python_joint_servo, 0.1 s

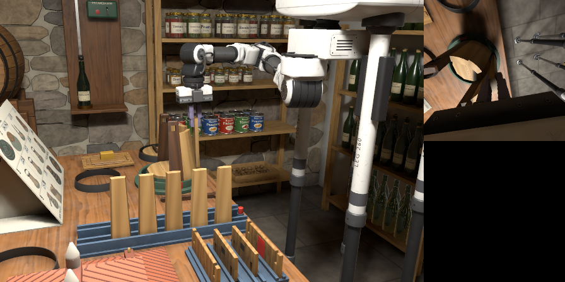R joints 103 100 -78 133 -73 94 121, 510 -196 196, -3 0 -100, -100 0 3, 12. Torso joints 665. Base. Camera 893 978 502, -34 -90 -29, -94 35 2
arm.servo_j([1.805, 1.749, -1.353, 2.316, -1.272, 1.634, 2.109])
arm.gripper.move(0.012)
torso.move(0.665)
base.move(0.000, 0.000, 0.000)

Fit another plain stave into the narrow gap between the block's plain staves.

arm.servo_j([1.763, 1.754, -1.394, 2.289, -1.292, 1.630, 2.124])
arm.gripper.move(0.000)
